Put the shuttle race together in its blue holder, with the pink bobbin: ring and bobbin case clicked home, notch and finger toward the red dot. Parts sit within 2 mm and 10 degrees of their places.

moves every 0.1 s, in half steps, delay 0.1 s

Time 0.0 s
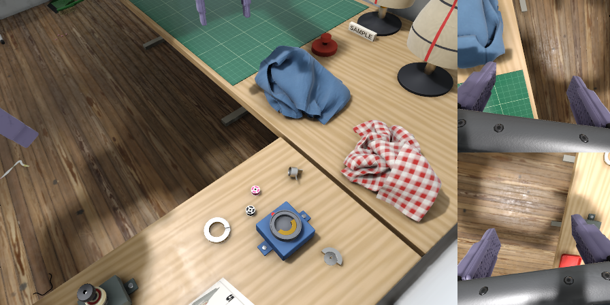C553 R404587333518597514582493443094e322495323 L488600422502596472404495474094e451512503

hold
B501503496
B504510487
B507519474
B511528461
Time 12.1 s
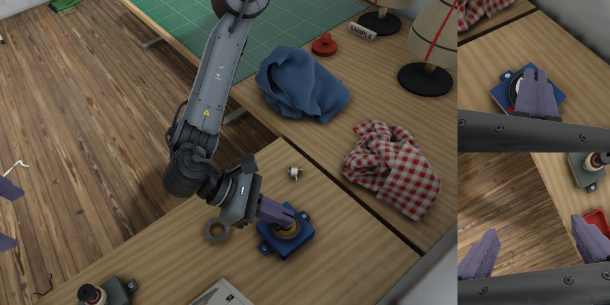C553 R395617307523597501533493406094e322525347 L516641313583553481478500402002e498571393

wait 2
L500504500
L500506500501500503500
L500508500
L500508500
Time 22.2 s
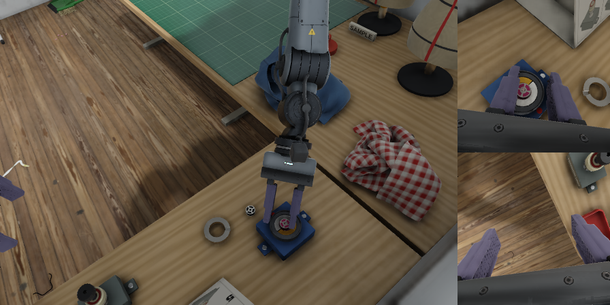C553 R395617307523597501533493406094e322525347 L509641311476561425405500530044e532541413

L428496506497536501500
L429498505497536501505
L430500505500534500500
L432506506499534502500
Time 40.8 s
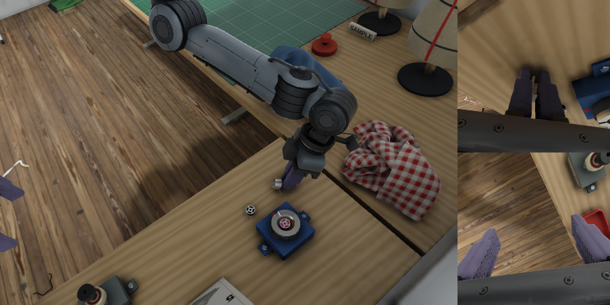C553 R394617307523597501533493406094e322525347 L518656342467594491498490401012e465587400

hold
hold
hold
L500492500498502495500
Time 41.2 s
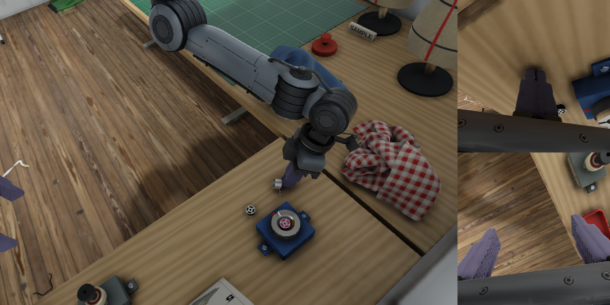C553 R394617307523597501533493406094e322525347 L518656342467594491498490401002e465587400

L500484500495506487500
L500486500490508478500
L500492500487510473500
L500494500486512470500
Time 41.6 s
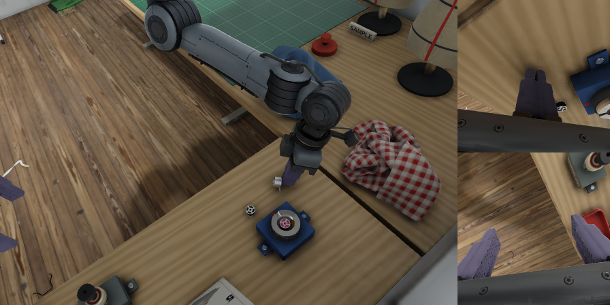C553 R395617307523597501533493406094e322525347 L518654342475596488493486401002e460588403

L500494500486514470500
L500494500486514470500
L501494498486512470500
L499496497486512470500
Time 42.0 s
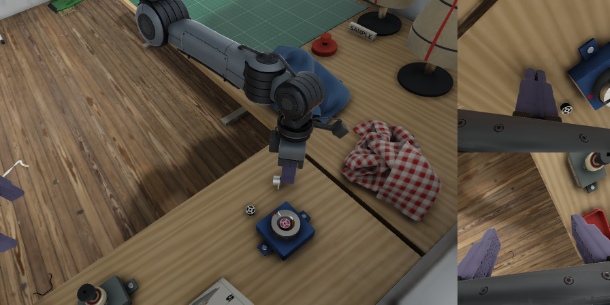C553 R394617307523597501533493406094e322525347 L518652342496598480479479404002e453591414

L499494497486512470500
L501492498486512470500
L501492498486512470500e511504576
L499494497485514470500e526502583
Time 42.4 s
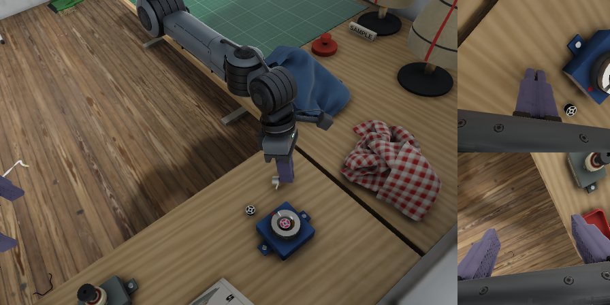C553 R394617307523597501533493406094e322525347 L518651342516594469466476409002e451593427

L498494499485514470500
L496492498486512470500
L497492497486512470500
L499494497486512470500
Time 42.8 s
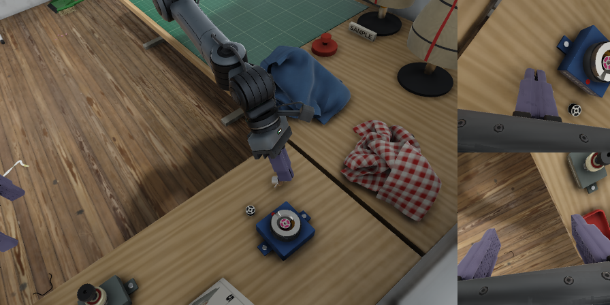C553 R394617307523597501533493406094e322525347 L517649341533584457451476416002e456593444

L499494497486512470500e523488542
L497496497486514470500e533488540
L499498497486514470500
L498498499486512470500
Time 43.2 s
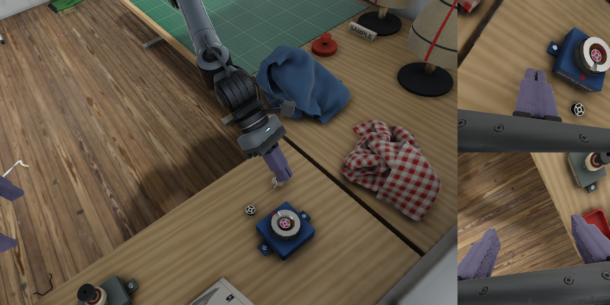C553 R394617307523597501533493406094e322525347 L517648340546570445438481424002e462590453

L496498498486512470500
L497498497486512470500
L498498499487512469500
L496498498487512469500e519494506
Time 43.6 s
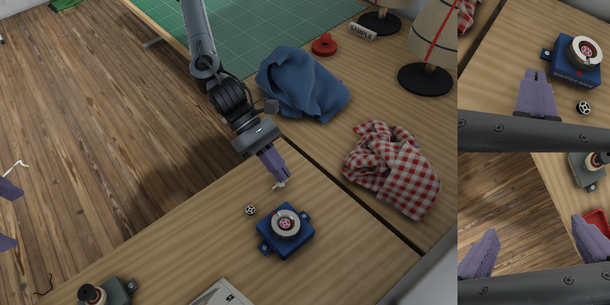C553 R394617307523597501533493406094e322525347 L516648340554552434428488432002e464589457

L494500498486512472500e530494502
L498508499490510478500
L500516500493506486500
L498512499497504492500
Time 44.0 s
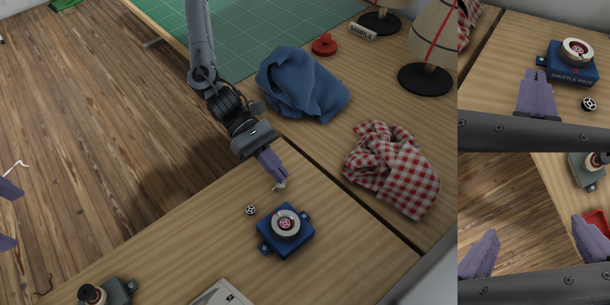C553 R395617307523597501533493406094e322525347 L516648340557534425421498439002e468588458

L498506499499502497511
hold
hold
hold
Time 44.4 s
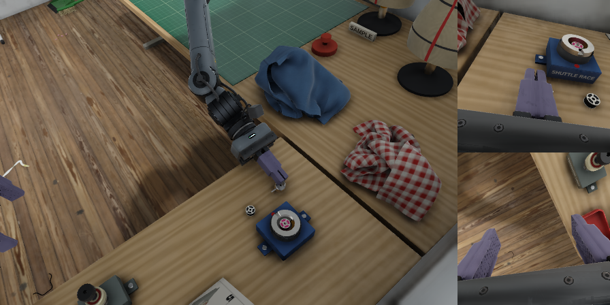C553 R394617307523597501533493406094e322525347 L516650340557530423420500441002e468589456

hold
hold
hold
hold
L502498501507498505505
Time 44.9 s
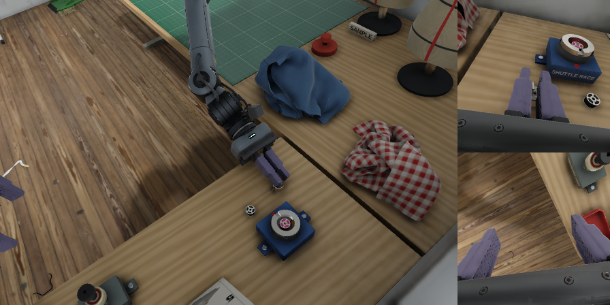C553 R394617307523597501533493406094e322525347 L516650340557531423420500441013e468589456

L503494499513498510515
L503492499518500514500
L500492500523500518508
L499490502525500519500e536490508
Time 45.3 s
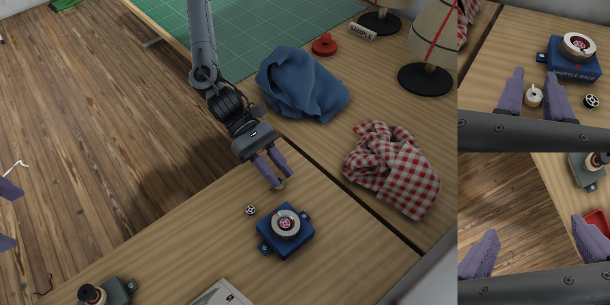C553 R394617307523597501533493406094e322525347 L516649340555541427420500440028e470588458

L497490501523502516504e548488505
L500494500519502512500e537492500
L500496500513500510500
hold
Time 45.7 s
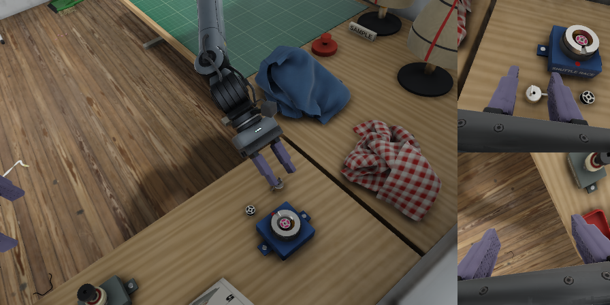C553 R395617307523597501533493406094e322525347 L516647340548559435420500441040e478586459

L500502500
hold
hold
hold
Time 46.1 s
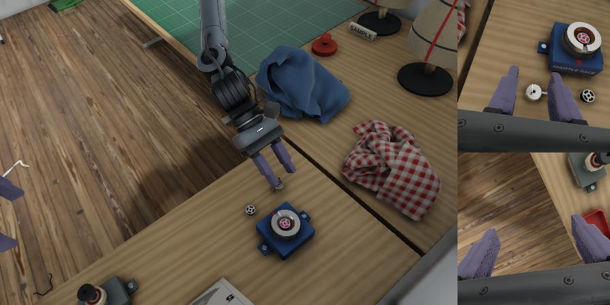C553 R394617307523597501533493406094e322525347 L516647340547562437420500440040e478586459

L498506499500496500474
L498512499500492500500
L496516498500494500500
L500516500
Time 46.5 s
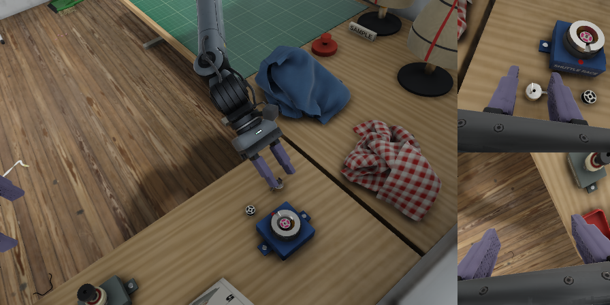C553 R394617307523597501533493406094e322525347 L515649340549562439422500437040e476587457

L502512501500498500500
hold
hold
hold
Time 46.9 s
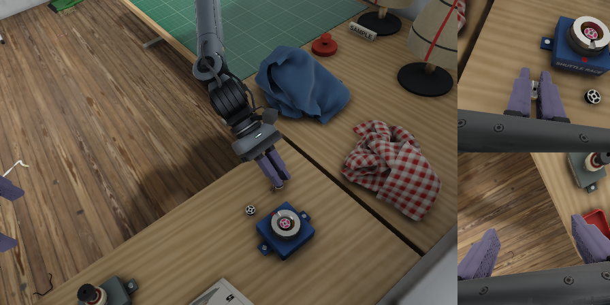C553 R394617307523597501533493406094e322525347 L515651340550562439423500437014e476587457

hold
L500500500500500500486
hold
hold
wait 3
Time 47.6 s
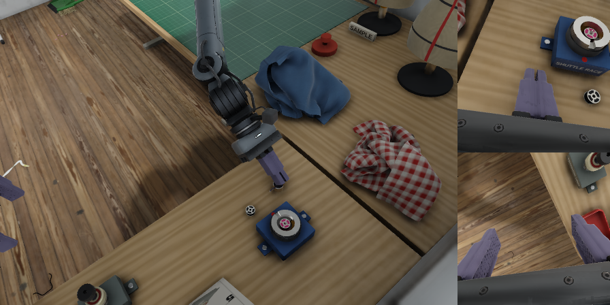C553 R394617307523597501533493406094e322525347 L515651340550562439423500437002e476587457

hold
hold
L499486497500508500500
L499472493500516500500
L503470488500524500500
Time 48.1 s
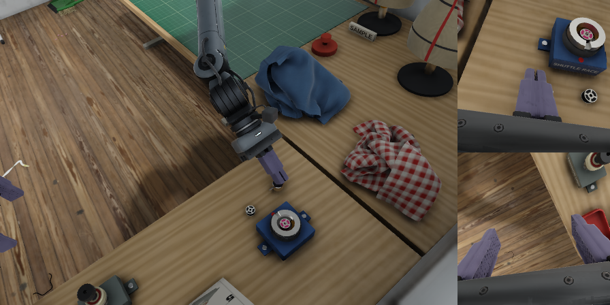C553 R394617307523597501533493406094e322525347 L515649339547562437420500440002e477586457

L501474483500532500500
L499474482500536500500
L498474484500536500500e553472509
L496474483499536502500
